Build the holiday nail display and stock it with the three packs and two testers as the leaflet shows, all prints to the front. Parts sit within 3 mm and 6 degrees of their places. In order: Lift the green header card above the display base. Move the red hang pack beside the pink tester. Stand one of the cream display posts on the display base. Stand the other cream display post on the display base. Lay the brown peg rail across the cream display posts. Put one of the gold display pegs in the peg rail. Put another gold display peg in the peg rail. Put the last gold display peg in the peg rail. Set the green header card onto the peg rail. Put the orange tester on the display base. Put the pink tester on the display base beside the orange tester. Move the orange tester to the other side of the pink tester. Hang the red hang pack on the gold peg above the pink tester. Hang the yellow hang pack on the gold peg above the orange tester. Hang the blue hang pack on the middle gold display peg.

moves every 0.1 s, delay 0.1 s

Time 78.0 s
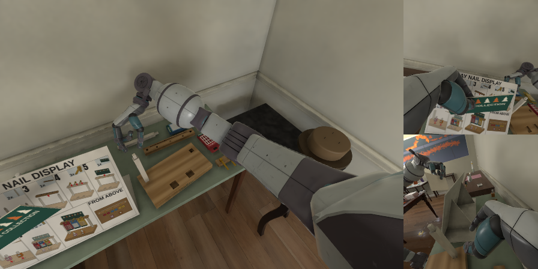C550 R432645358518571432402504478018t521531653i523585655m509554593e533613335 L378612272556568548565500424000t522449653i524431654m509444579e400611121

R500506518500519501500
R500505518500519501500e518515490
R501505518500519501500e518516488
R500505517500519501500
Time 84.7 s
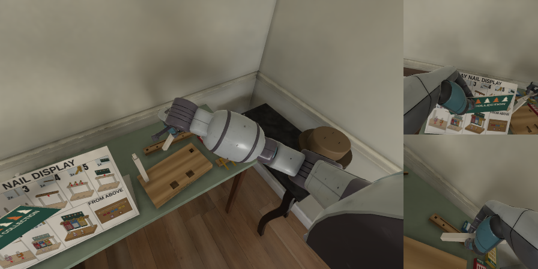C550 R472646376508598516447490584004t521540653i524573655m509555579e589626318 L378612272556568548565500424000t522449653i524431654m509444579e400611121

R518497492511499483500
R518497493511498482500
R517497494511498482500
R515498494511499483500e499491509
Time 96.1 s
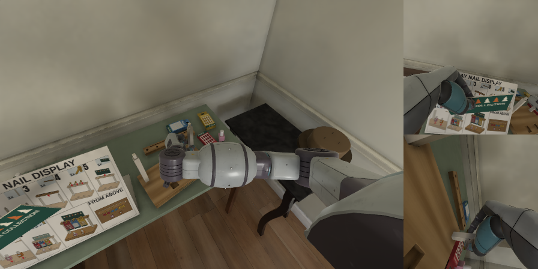C550 R487661371555565553434495575008t522537653i524576655m509556579e589624321 L378613272556568548565500424000t522449653i525431654m509444579e400611121

Rt500489500i498512500m500498509
Rt500489500i498512500m499499509
hold
Rt500496500m500500504
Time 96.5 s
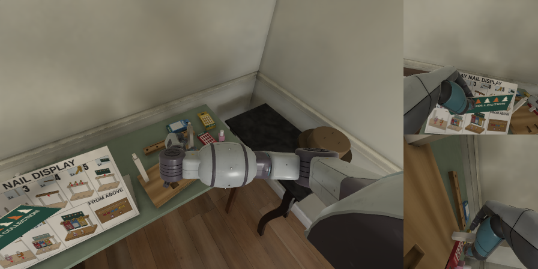C550 R487661371555565553434495575026t522525653i522590655m509554589e589624321 L378613272556568548565500424000t522449653i525431654m509444579e400611121

Rt500499500
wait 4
R499499499
R494492493
R487484488
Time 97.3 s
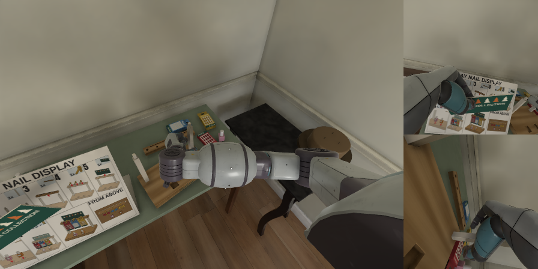C550 R487661371555565553434495575032t522521653i522594654m509554592e589624321 L378613272556568548565500424000t522449653i525431654m509444579e400611121

R478476485498501502500
R474473487496502504500
R478478500494503508500
R484488515491504511500e488499505
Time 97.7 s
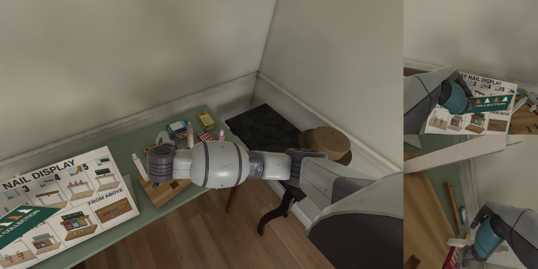C550 R479652366553568550435495576032t522521653i522594654m509554593e581626322 L378613272556568548565500424000t522449653i525431654m509444579e400611122

R488494526490505513500e493498505
R487495529490505514500e492499504
R486499529490505514500e492501502
R485504530490505513500e490502500
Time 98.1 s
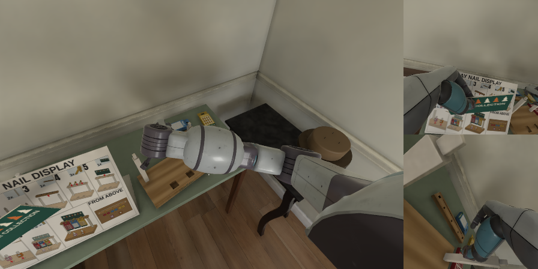C550 R472649374543583536441495581032t522521653i522594654m509554593e576625323 L378612272556568548565500424000t522449653i525431654m509444579e400611121

R482516529490505513500e488505497
R480526527491505513500e487507495
R483533521493503510500
R488534515496502507500
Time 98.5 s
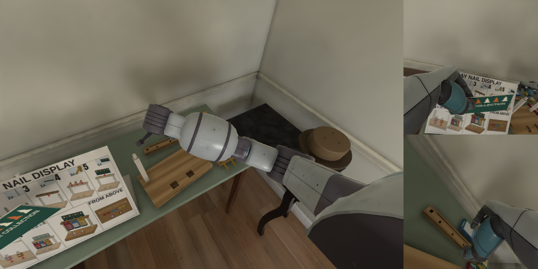C550 R464655385529594519449498586032t522522653i522594654m509554593e570627323 L378613272556568548565500424000t522449653i525431654m509444579e400611121

R495531508
R500525503
R501514501
R501505500
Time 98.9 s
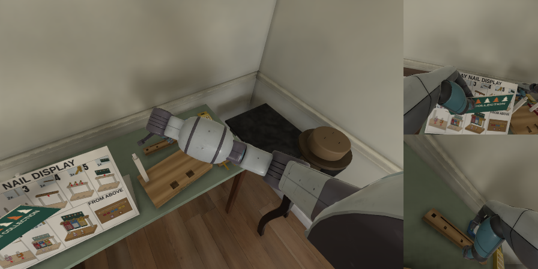C550 R461668389524596515451499587032t522522653i522594654m509554593e568630320 L378612272556568548565500424000t522449653i525431654m509444579e400611121

hold
hold
hold
hold
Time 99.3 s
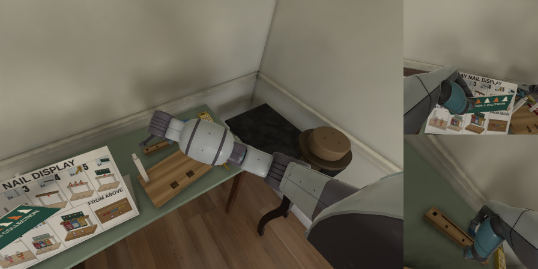C550 R461669389523596516451498587032t522522653i522594654m509554593e569631319 L378612272556568548565500424000t522449653i525431654m509444579e400611121

R500509501
R501517502
R501519501
R501515501
R501512501
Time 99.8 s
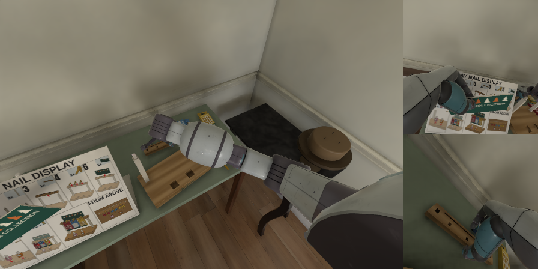C550 R461675390524596515451498587032t522522653i522594654m509554593e569632318 L378612272556568548565500424000t522449653i525431654m509444579e400611121

R501510501
R501506501e502499501
hold
hold
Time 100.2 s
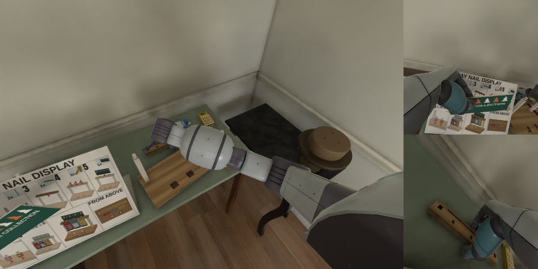C550 R461679390523596516451498587032t522521653i522594654m509554593e569633317 L378612272556568548565500424000t522449653i525431654m509444579e400611121

hold
Rt500504500i500497500
Rt500505500i501495500
hold
Rt500504500i501496500
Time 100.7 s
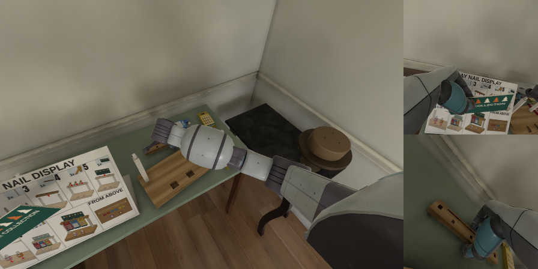C550 R462679390523596516451498587027t522525653i522591655m509554593e569632317 L378612272556568548565500424000t522449653i525431654m509444579e400611121

Rt500503500i500496500
Rt500503500i500496500
Rt500503500i500496500
Rt500503500i500501500
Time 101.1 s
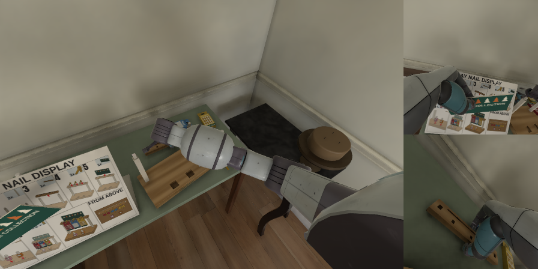C550 R462679390523596516451498587022t522528653i522587655m509554593e569632317 L378612272556568548565500424000t522449653i525431654m509444579e400611121

Rt500504500
Rt500504500
Rt500504500
Rt500500499i500499500
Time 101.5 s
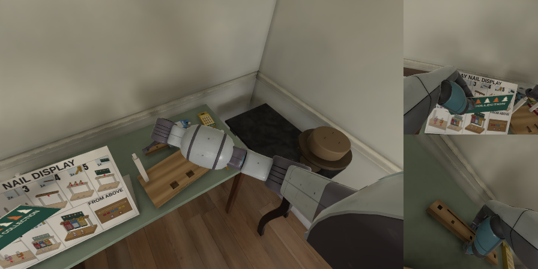C550 R462679390523596516451498587019t521532653i522588655m509554593e569632317 L378612272556568548565500424000t522449653i525431654m509444579e400611121

Rt500503499i500495499m500500499
Rt501506499i501491499m500500496 Lt501490496
R500492500t501508498i501490498
R500479500t500509498m500500496
R500464497t500510498i501491498m500500496
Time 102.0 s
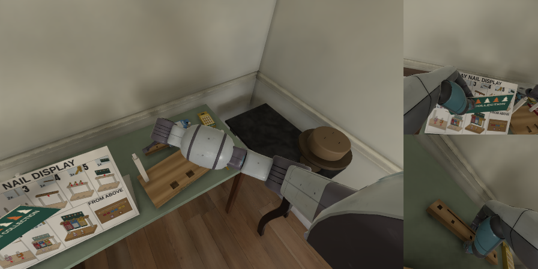C550 R462678390523596516451498587016t522533653i523585654m509554589e569632317 L378612272556568548565500424000t522449653i525431654m509444579e400611121

R501455492500499500500t500511498i501490498m500500496
R502450486m500500496e504489511
R502448482499498500500t501510498m500500496e503488512
R502447480e501489512
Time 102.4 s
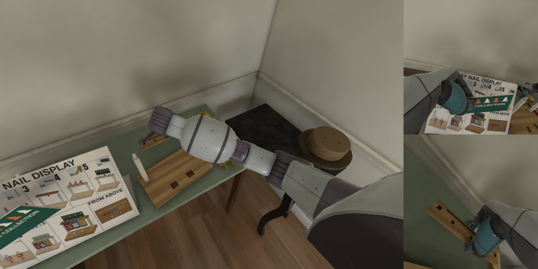C550 R462660387523596517450497587015t521534653i523585654m509554585e571629321 L378612272556568548565500424000t522449653i525431654m509444579e400611121

R503448479499498499500m500500496e498489512
R502447478500498499500e495489512
R501446478500498499500e492488513
R501451472499496499500m500502499e491489512
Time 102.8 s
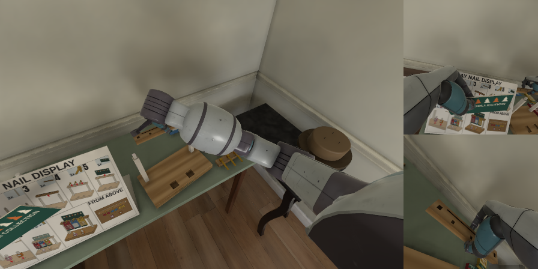C550 R463638379522596518447497585015t521534653i523585654m509554580e571624326 L378612272556568548565500424000t522449653i525431654m509444579e400611121

R501457465499495499500e492492510
R504466458499494499500e495496505
R508474453499494499500e499500501
R510489461499495499500
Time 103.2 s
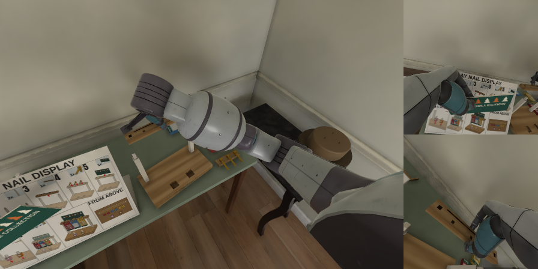C550 R463619364521596519441497581016t521534653i523585654m509556579e569621329 L378613272556568548565500424000t522449653i525431654m509444579e400611121

R506509479
R502516494499499500500
R500510499
hold
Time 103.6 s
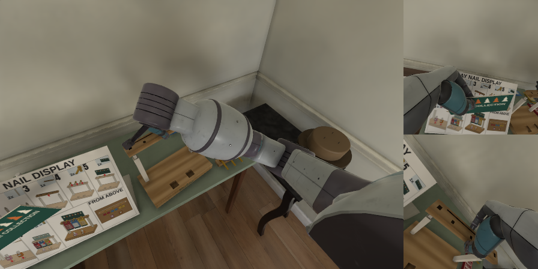C550 R466620354520596520437497578016t521534653i523585654m509556579e571624327 L378613272556568548565500424000t522449653i525431654m509444579e400611122

hold
R500500499
hold
hold
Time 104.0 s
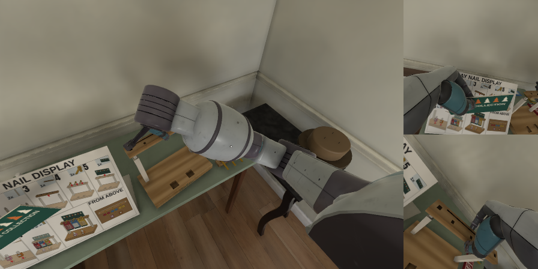C550 R466620354520596519437497578016t521534653i523585654m509556579e572624326 L378613272556568548565500424000t522449653i525431654m509444579e400611121

hold
R500505500500501499500
R500510500500501498500
R500508500
hold
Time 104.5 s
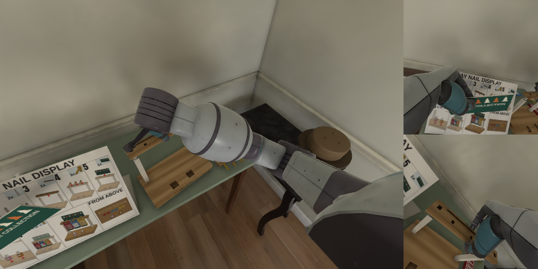C550 R466623354521596519438498578016t521534653i523585654m509556579e571624326 L378613272556568548565500424000t522449653i525431654m509444579e400611121

hold
hold
hold
R500500501
R500500501501501501500
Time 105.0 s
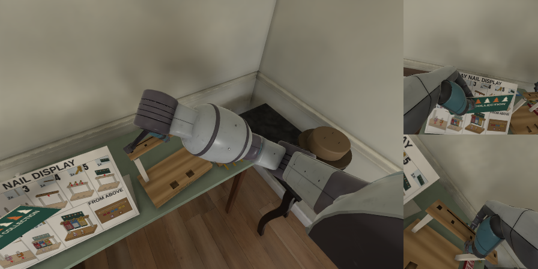C550 R466623354522596519438498578016t521534653i523585654m509556579e572624326 L378613272556568548565500424000t522449653i525431654m509444579e400611121

hold
hold
R500499500
hold
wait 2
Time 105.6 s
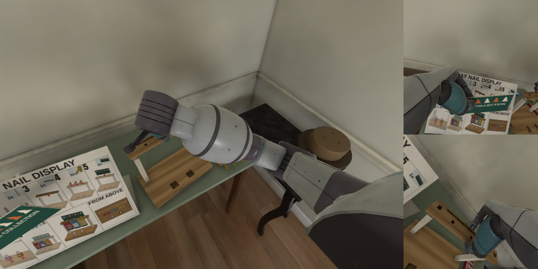C550 R466623354521596520438497579016t521534653i523585654m509556579e572625325 L378613272556568548565500424000t522449653i525431654m509444579e400611121

R500503500
R500505500500499500500
hold
hold
hold
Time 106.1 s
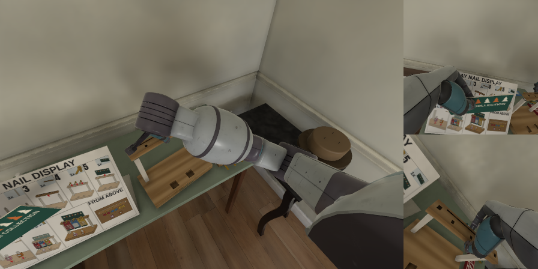C550 R466625354521596520438497578016t521534653i523585654m509556579e573625325 L378613272556568548565500424000t522449653i525431654m509444579e400611121

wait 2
R500506500
R500511500
R499510502
R497505504500500501500
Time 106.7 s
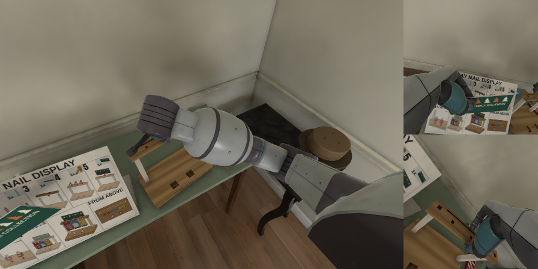C550 R466627354521596520438497578016t521534653i523585654m509556579e574626324 L378613272556568548565500424000t522449653i525431654m509444579e400611121

R496502503
hold
R501500498
R504500496
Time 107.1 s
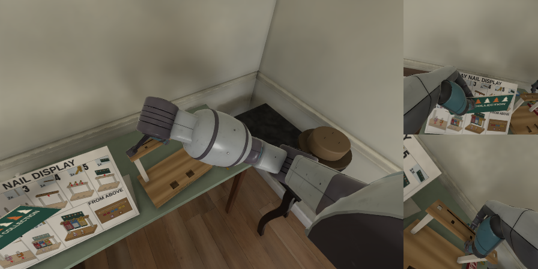C550 R465629355520596520438497578016t521534653i523585654m509556579e573626323 L378613272556568548565500424000t522449653i525431654m509444579e400611121

R504500496
hold
hold
hold
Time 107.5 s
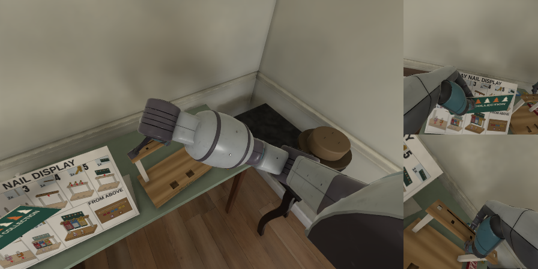C550 R466629354520596520438497578016t521534653i523585654m509556579e574627323 L378612272556568548565500424000t522449653i525431654m509444579e400611121

Rt501505499i501495499
Rt501500500i500499500
Rt500499500i500501500
hold
Rt500499500i500501500
Ri500501500
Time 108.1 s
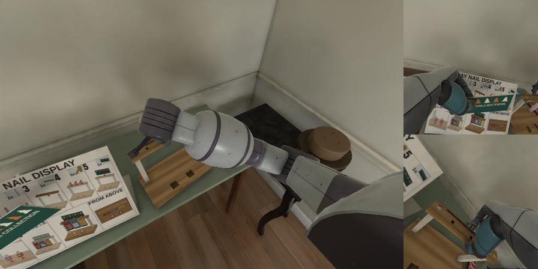C550 R466629354520596520438497578019t522532653i522587655m509556579e574627323 L378613272556568548565500424000t522449653i525431654m509444579e400611121

Rt500495500i499505500m500500501
Rt500493500i499506500m500499506
Ri499504500m500498509
Rt500496500i500501500m500498509
Rm500500507
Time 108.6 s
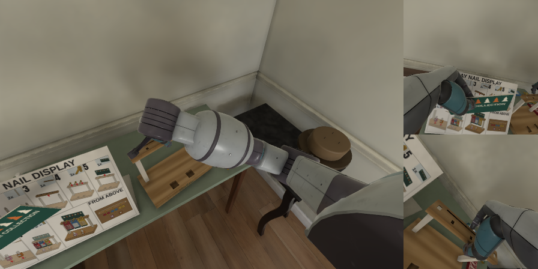C550 R466629354520596520438497578027t521526653i522592655m509555584e574627323 L378613272556568548565500424000t522449653i525431654m509444579e400611121

Rm500500505
hold
hold
hold
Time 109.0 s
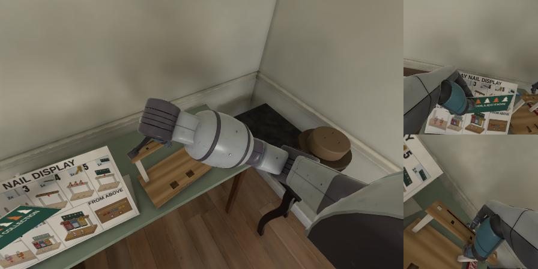C550 R466629354520596520438497578028t521524653i522592655m509554592e574627323 L378613272556568548565500424000t522449653i525431654m509444579e400611121

hold
R499495499
R499487498
R497478497
R496470497e484489514
R496469497e483488515
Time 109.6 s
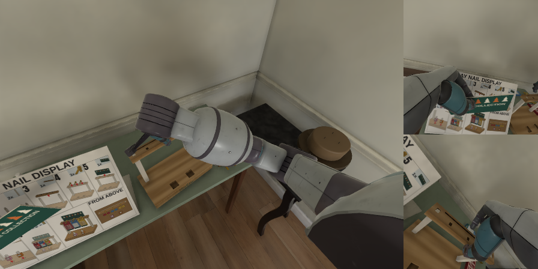C550 R465624353520596520438497578028t521524653i522592655m509554592e572625325 L378612272556568548565500424000t522449653i525431654m509444579e400611121

R497475497
R498485497
hold
hold
